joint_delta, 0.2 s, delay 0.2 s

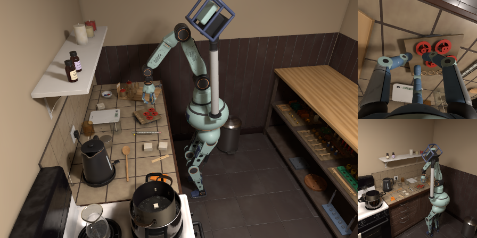R joints -1 11 126 -1 38 -76, 375 5 1016, 1 -1 -100, 22 98 -1, 26, tips 0 -21 147, 18 10 147, -18 11 147. Torso joints 315. Base. Camera 328 1704 2034, -8 -81 -57, -99 11 -2

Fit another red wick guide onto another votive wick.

R474524523502454525499t500500500i500500500m500500500 B500500500
